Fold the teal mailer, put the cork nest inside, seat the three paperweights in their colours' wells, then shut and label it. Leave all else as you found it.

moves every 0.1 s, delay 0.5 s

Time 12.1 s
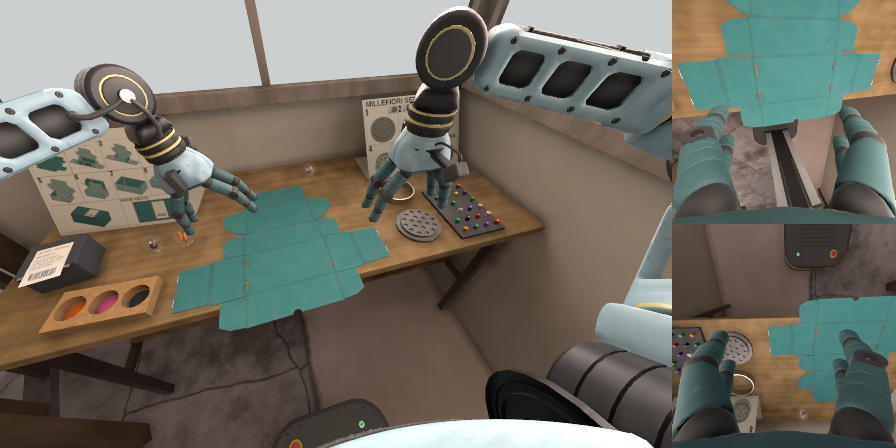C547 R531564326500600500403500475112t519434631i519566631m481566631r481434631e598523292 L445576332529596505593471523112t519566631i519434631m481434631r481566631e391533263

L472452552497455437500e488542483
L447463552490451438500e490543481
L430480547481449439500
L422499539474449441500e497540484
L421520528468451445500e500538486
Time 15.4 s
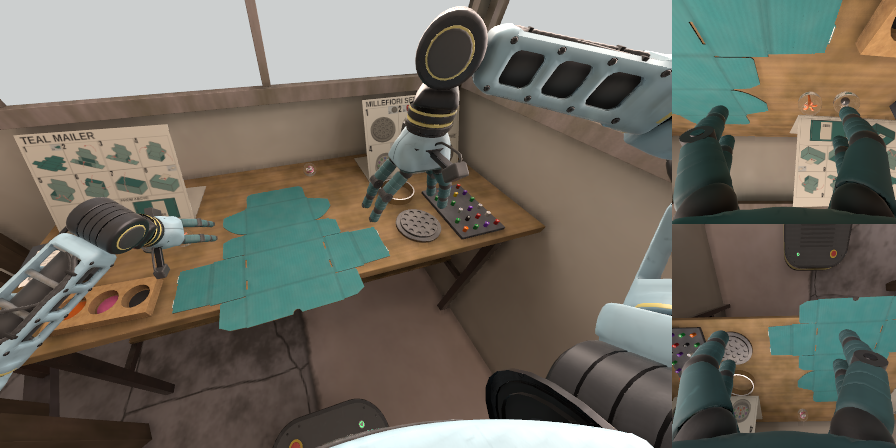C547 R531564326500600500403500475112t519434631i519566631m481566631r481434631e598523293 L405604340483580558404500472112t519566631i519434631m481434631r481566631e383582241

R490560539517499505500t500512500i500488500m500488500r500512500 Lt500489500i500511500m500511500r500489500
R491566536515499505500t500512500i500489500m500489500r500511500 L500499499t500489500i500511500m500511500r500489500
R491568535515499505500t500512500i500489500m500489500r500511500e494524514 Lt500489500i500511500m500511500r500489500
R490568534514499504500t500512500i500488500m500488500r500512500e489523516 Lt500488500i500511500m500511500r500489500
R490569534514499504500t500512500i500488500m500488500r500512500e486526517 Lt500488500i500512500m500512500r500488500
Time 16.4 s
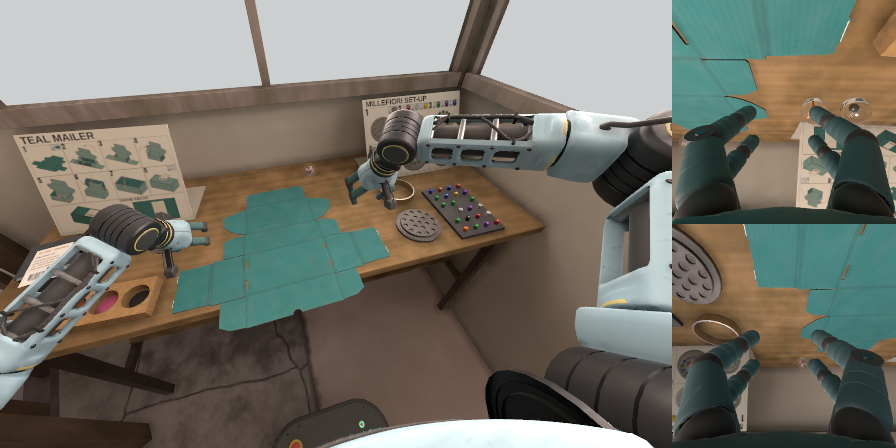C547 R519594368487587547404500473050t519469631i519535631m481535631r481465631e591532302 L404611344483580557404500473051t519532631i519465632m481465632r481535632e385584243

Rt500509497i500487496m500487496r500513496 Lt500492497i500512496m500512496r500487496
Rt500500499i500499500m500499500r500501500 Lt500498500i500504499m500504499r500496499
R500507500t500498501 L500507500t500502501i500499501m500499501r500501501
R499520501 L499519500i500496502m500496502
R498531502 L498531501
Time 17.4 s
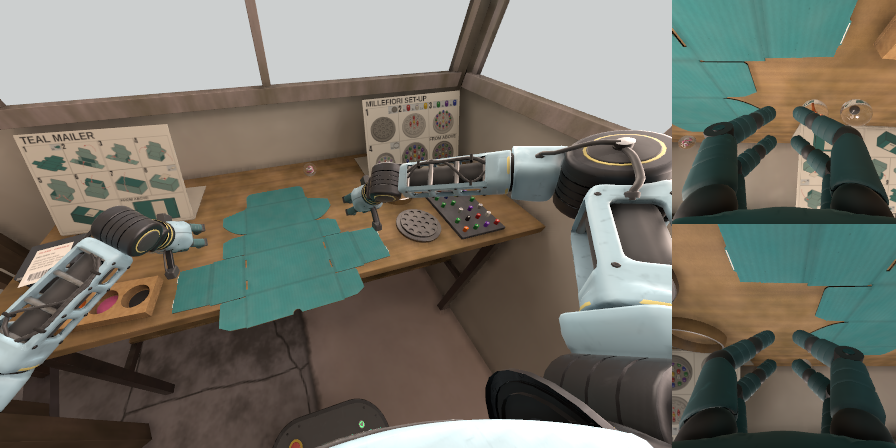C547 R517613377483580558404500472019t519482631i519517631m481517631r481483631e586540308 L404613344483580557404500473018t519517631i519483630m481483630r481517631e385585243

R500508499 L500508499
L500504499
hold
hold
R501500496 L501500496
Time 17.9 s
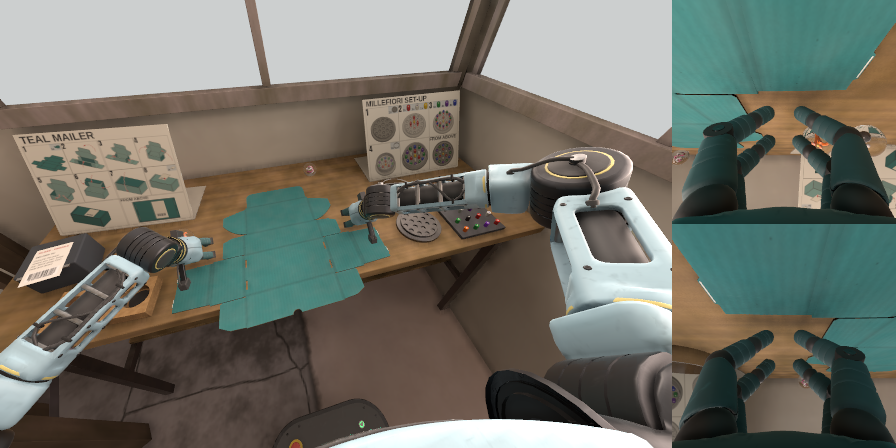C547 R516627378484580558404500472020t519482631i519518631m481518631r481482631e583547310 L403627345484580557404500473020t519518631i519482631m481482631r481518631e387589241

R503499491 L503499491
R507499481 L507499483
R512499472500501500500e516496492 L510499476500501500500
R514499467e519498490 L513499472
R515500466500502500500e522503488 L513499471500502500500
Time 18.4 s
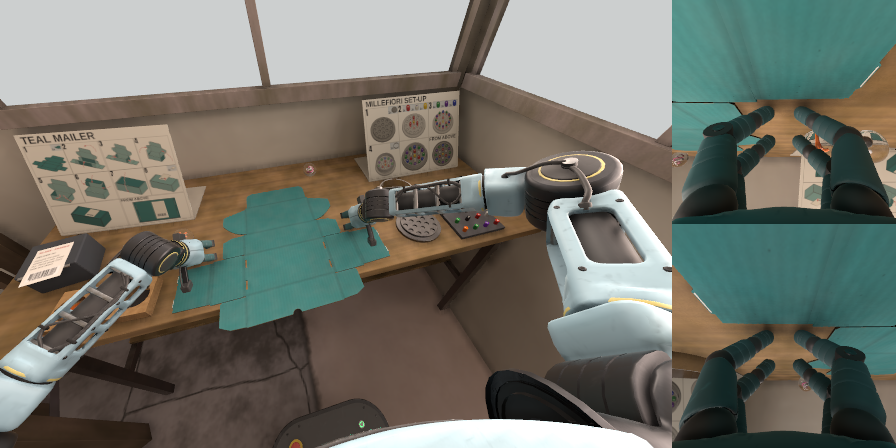C547 R516629378483580558404500472020t518482631i519518631m481518631r481482631e582548311 L403629345484580558404500473019t518518631i519482631m481482631r481518631e387589241

R515500467e524509486 L513499473
R514500469500502500500e523510486 L512500475
R512500474e517506488 L510500479499501500500
R508500481 L507500484
R505500489 L504500491500501500500
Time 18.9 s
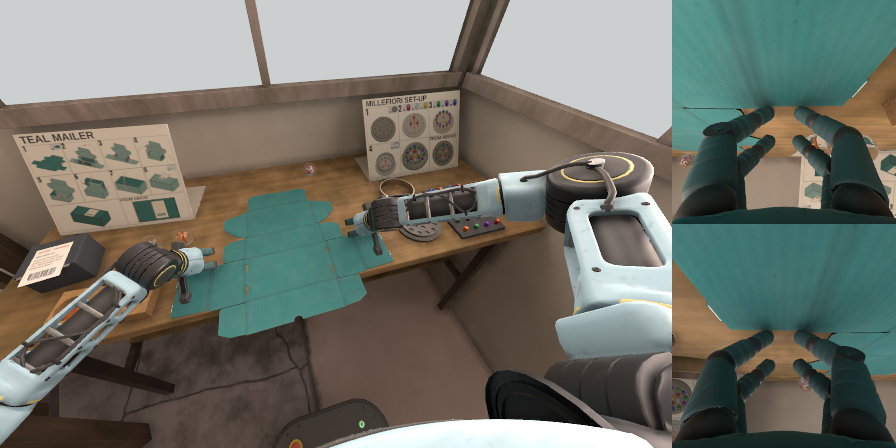C547 R519628369484580558404500473020t519482631i519518631m481518631r481482631e588547308 L406628337484580558404500473020t519518631i519482631m481482631r481518631e385588236

R502499495 L502498496
R500490501 L500490502
R498481506499501501500 L499481504500500498500
R494481507495505503500 L500474496499501492500
R490487506490510506500 L503474482498502484500
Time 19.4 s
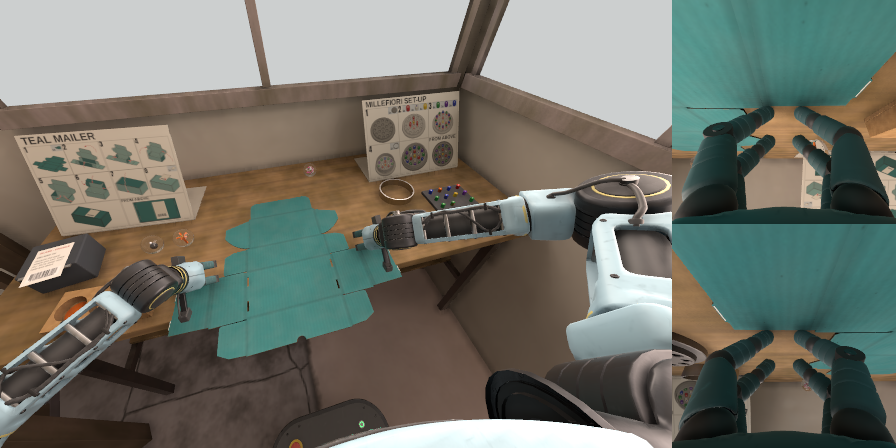C547 R524629358485580559403500475020t519482631i519518631m481518631r481482631e596551302 L410629328485580558403500475020t519518631i519482631m481482631r481518631e382587229

R486493505487514508500 L506476470497503479500
R484495503486515509500 L508481463497504477500
R485496503486515510500 L510490455497504476500
R486496503485515510500 L513499449497504476500
R486497503485515510500 L516505444497504475500
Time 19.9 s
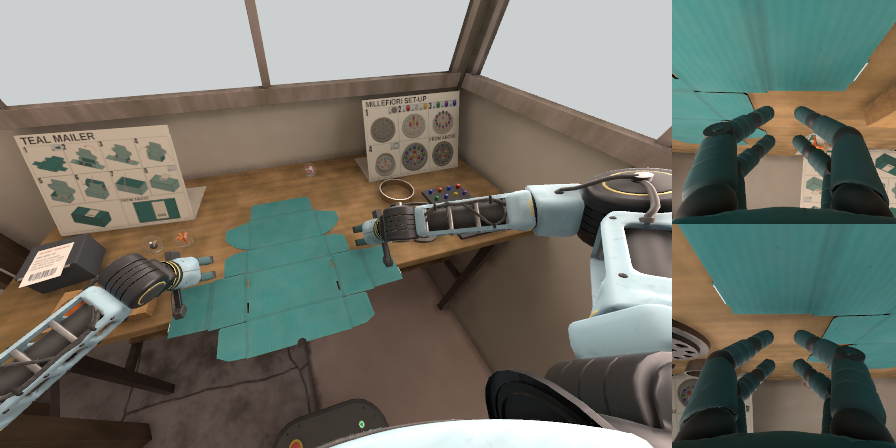C547 R523625359485581556403498478020t519482631i519518631m481518631r481482631e597549302 L410623328489581558403504476020t519518631i519482631m481482631r481518631e381585229

R486497503485515509500 L518507442496505475500
R486497504486515509500 L518508442496505475500
R486497504486515510500 L515508443496503476500
R486496504486515510500 L512509444497502476500
R486496503485515510500e486501506 L511512448497502476500
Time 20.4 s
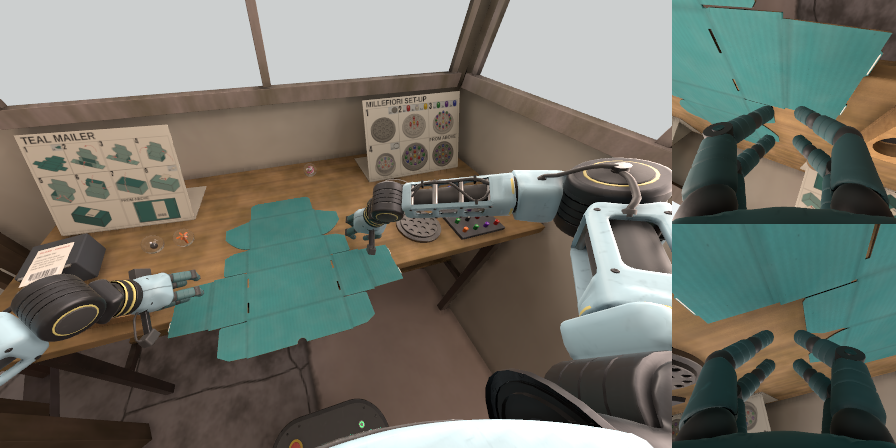C547 R517623361484590542402482502020t519482631i519518631m481518631r481482631e592548306 L415618310519582554409535479020t519518631i519482631m481482631r481518631e374567213

R486496503485515510500 L515525464498503475500
R486496504486515510500 L517538481498503476500
R486498504486515510500 L513534494498503483500
R487499505486515509500 L507520499
R487498504486515509500
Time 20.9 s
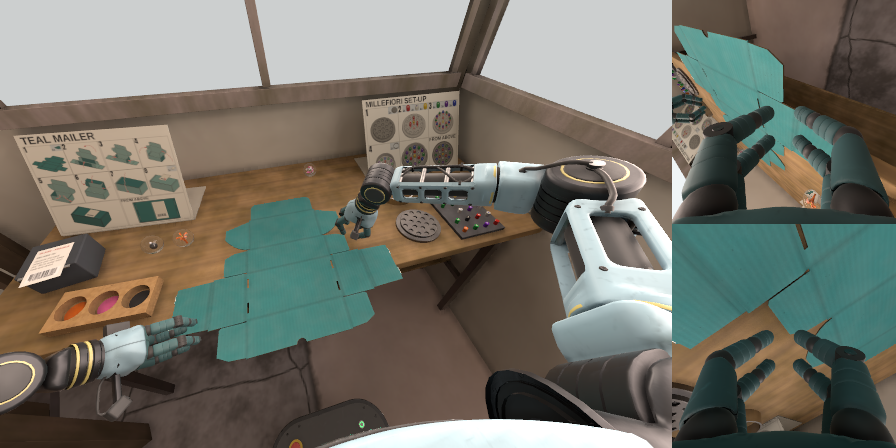C547 R511622362479594526408472529020t519482631i519518631m481518631r481482631e586549309 L422622286550573547425563481020t519518631i519482631m481482631r481518631e375536203

R488497503486515510500
R487497502486514510500 L501500498
R487497503485515510500
R487498504485515509500
R486497504486515510500
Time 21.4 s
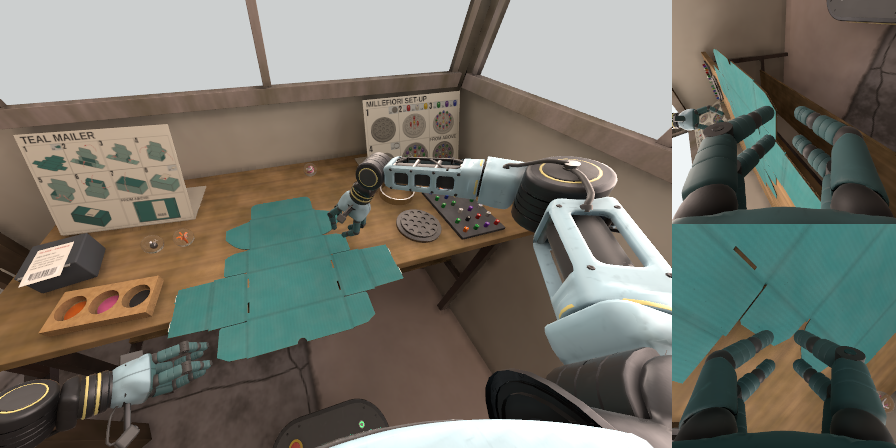C547 R505621364470595511422469555020t519482631i519518631m481518631r481482631e581550311 L428633279569558544443580482020t519518631i519482631m481482631r481518631e374548201

R487498503486515510500
R487497503486515510500 L501499499
R487498503486515510500
R487498503486515509500
R487498503486515509500
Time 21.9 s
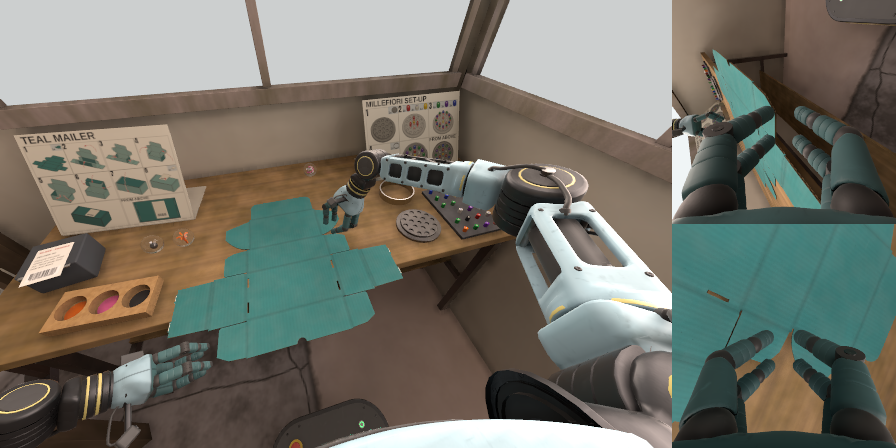C547 R498620366458591498441474576020t519482631i519518631m481518631r481482631e576554313 L428633279568559543443580482020t519518631i519482631m481482631r481518631e374548201

R487498503485515510500
R487497502485515510500e491509501
R488498502486515509500e494506500
R492498501491511507500
hold
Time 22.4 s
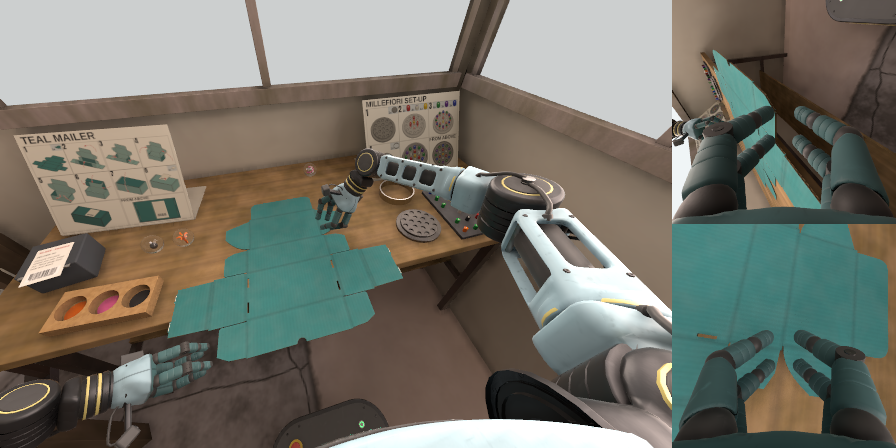C547 R492619367444582491463485592020t519482631i519518631m481518631r481482631e572559314 L428633279568559543443580482020t519518631i519482631m481482631r481518631e374548201

hold
R500499499500500500500
hold
hold
hold
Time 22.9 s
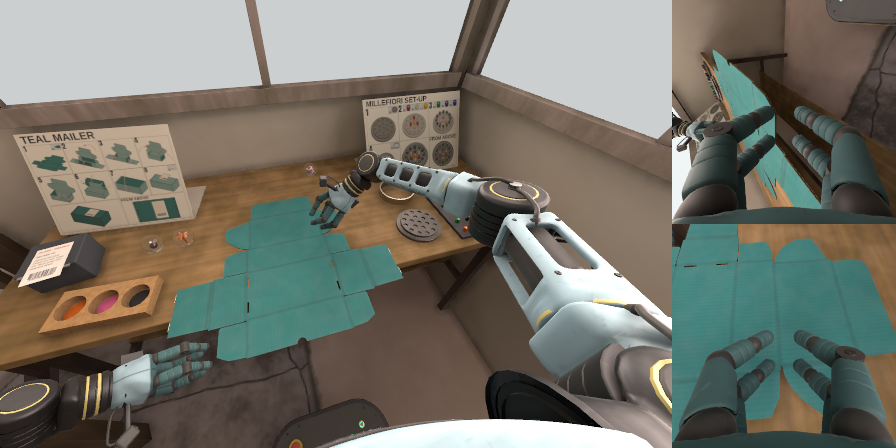C547 R487618368432572488483500599020t519482631i519518631m481518631r481482631e569562314 L428633279568559543443580482020t519518631i519482631m481482631r481518631e374548201

hold
R502499499
R502499498
R502499498
hold
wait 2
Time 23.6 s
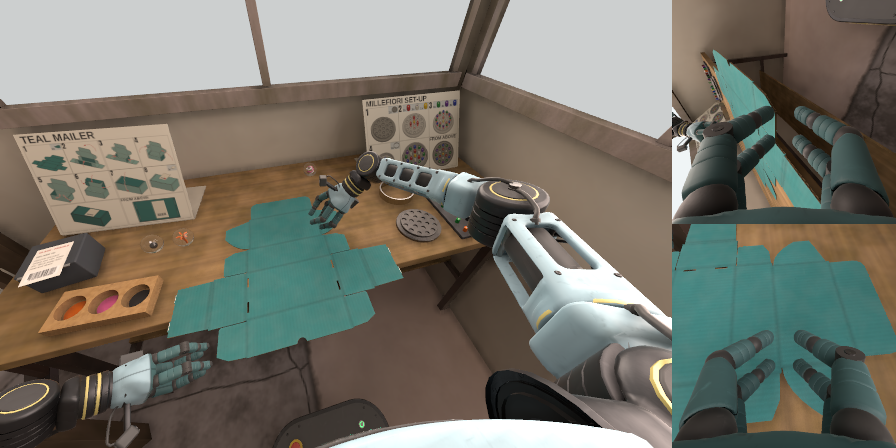C547 R486618368432572489484500599020t519482631i519518631m481518631r481482631e569562314 L428632279568559543443580482020t519518631i519482631m481482631r481518631e374548201

R498516500 L514500505499500494500t500504500i500496500m500496500r500504500
R495530501 L529501511499501488500
R495535501 L540502516498502483500
R497527501 L542502516498503483500
R500515500 L535502512499502488500
L526501507
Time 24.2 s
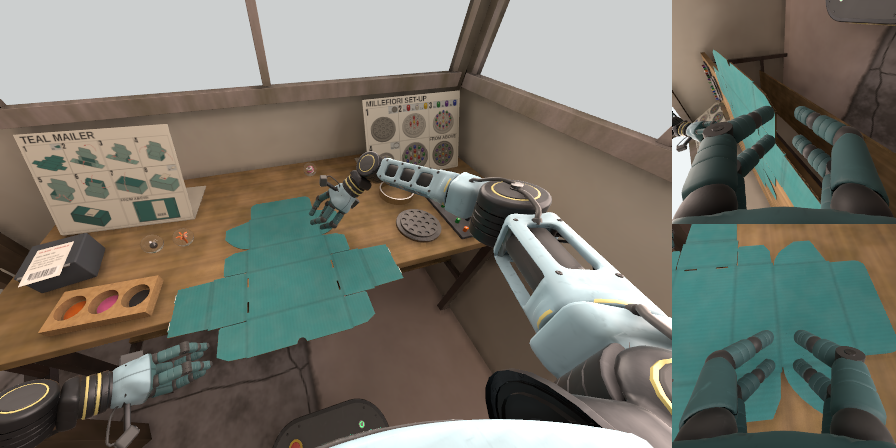C547 R487618368432572489484500599020t519482631i519518631m481518631r481482631e569562314 L428632279568559543443580482020t519518631i519482631m481482631r481518631e374548201

L515501503500500498500
hold
hold
hold
hold
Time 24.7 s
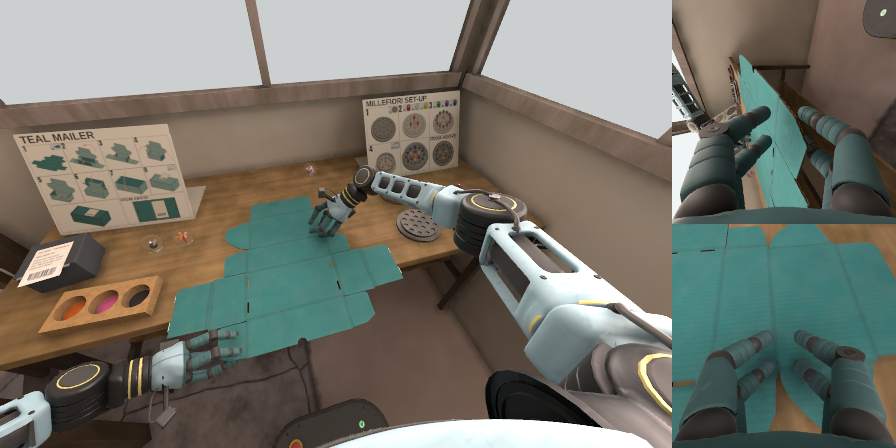C547 R485628369431572489484500599020t519482631i519518631m481518631r481482631e564568314 L443633285580544540460590481028t519522631i519478631m481478631r481522631e373560209

Rr500499501
Rm500499501
L501500501
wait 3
L501500500t500495500i500505500m500505500r500494500
R501504499
Lt500495500i500505500m500505500
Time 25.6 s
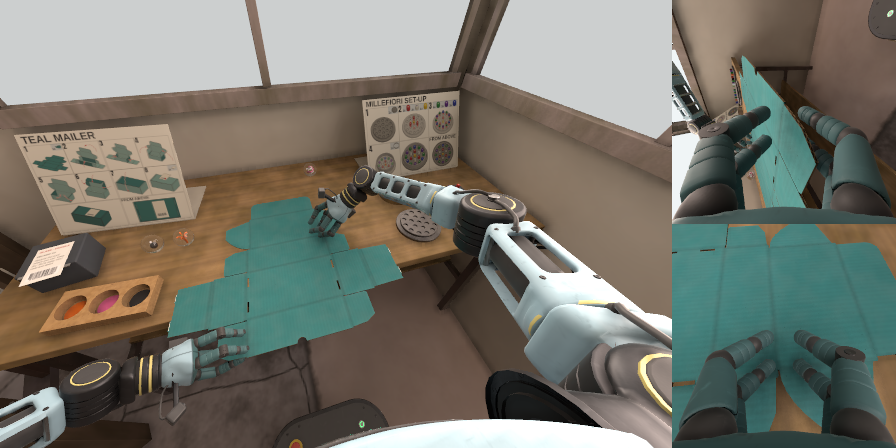C546 R485628369432572489484500599020t519482631i519518631m481518631r481482631e564568314 L446634286581543540461590481028t519522631i519478631m481478631r481522631e373563211

Lt500495500i500505500m500505500r500494500
Lt500495500i500505500m500505500r500494500
Lt500495500i500505500m500505500r500494500
Lt500495500i500505500m500505500r500494500
Lt500495500i500505500m500505500r500494500
Lt500495500i500505500m500505500r500494500
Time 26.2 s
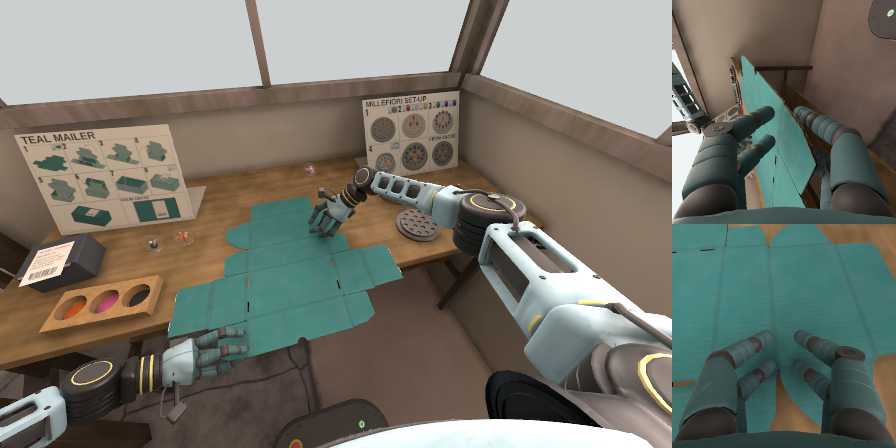C546 R485628369432572489484500599020t519482631i519518631m481518631r481482631e564568314 L446634286581544540461590481018t519517631i519483631m481483631r481517631e373563211

L500499500499500500500t500495500i500505500m500505500r500499499
L500494500497500498500t500499499i500502499m500502499r500497498
Rm500501500 L500489501493500496500t500492496i500513494m500513494r500485493
L500481502488500493500t500484491i500523486m500523486r500474485
L499476503484499490500t500480488i500529481m500530481r500469480
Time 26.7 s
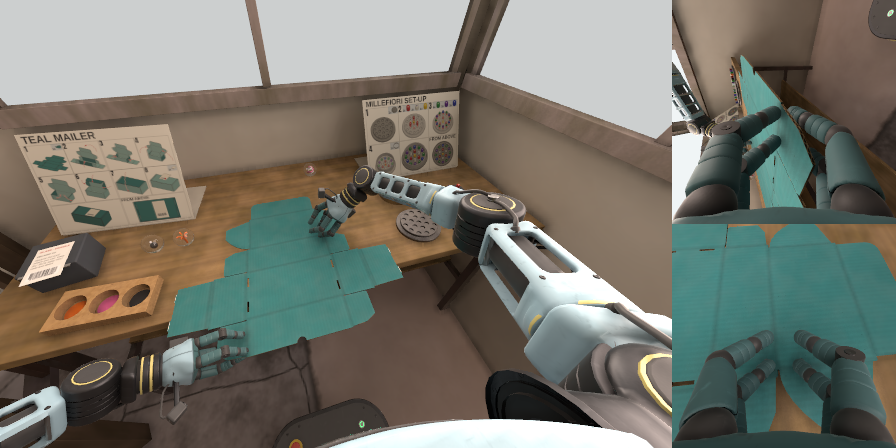C546 R485628369432572489484500599020t519482631i519518631m481518631r481482631e564568314 L446634286581544540461590481004t519510631i519490631m481490631r481509632e373563211

L499472505481499488500t500481489m500529481r500471481
L498470506481498487500
L498470508480498487500t500482490
L498470510480497487500r500473482
L498471512480497487500
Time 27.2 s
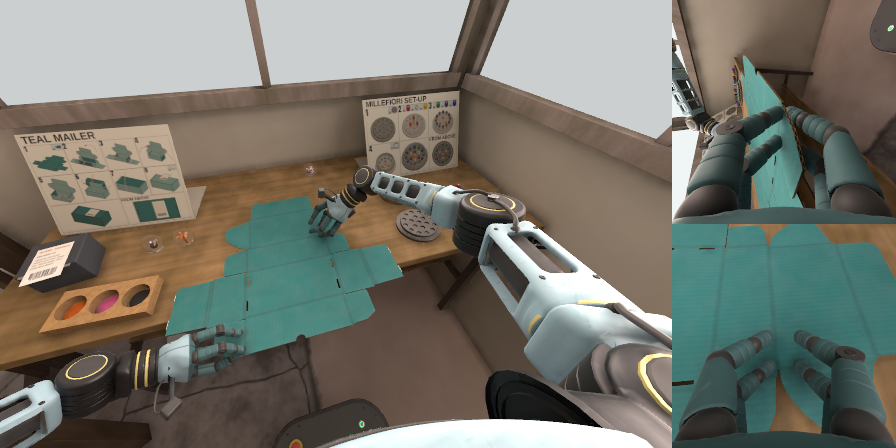C546 R485628369432572489484500599020t519482631i519518631m481518631r481482631e564568314 L445629286583543536466590472000t518507630i519493630m481492631r481506631e373562211

R502505499 L497471514480496488500
Rr500498501 L496470517480496488500
L496469520480495488500
Rr500497502 L496470524480495488500
Rr500496502 L496471526480494489500
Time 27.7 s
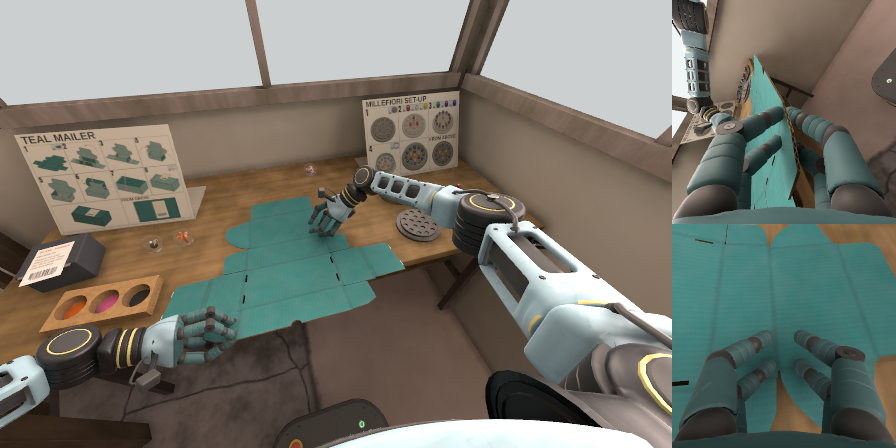C546 R485628369432572488484500599020t519482631i519518631m481518631r481483631e564568315 L445617289589536527483582446000t518507630i519493630m481492631r481505630e373560212

Rr500495502 L495473528479494489500
L495475530479493490500e500503518
Rr500494503 L494477532479493490500
Rm500499500r500494503 L494478533479493491500
Rr500493503 L494481534479493492500
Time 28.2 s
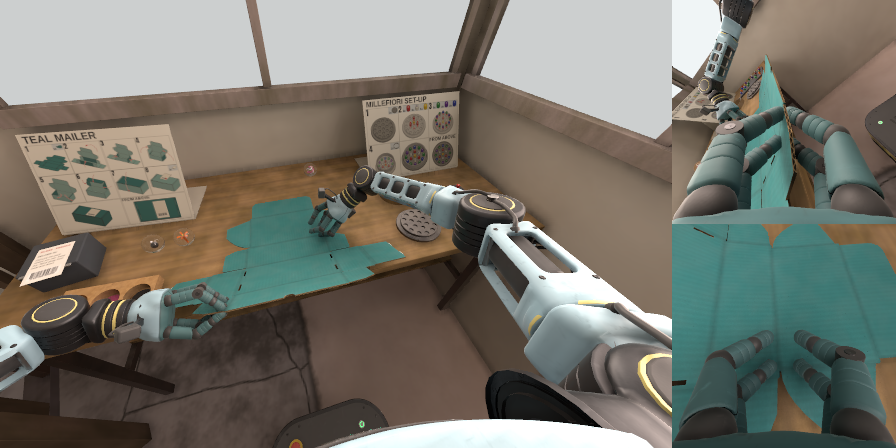C546 R485628369432572488484500599020t519482631i519518631m481518631r481484630e564568315 L442604297593528523500564423000t518507630i519494630m481492631r481505630e373561215

L493484535479492492500i500526483m500530480e504510523
Rr500493503 L493487537479492493500e506515524
Rr500492503 L493489537479492493500e508518525
L493491538479491493500e509518526
Rm500501500 L492493539479491494500e511517528
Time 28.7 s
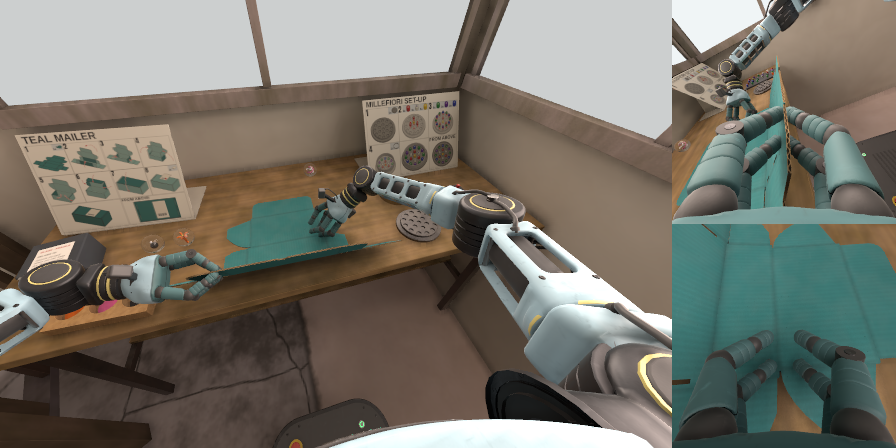C546 R485628369432572489484500599020t519482631i519518631m481518631r481484631e564568315 L439593309595522523514537408000t518506630i519494630m481492631r481505630e373563223

Rr500492502 L491497541479491495500e513517531
L491500543478491495500e515513535
Rr500491502 L491504544478491495500
L490506544478492496500
L490510544478492497500i500527482r500474483
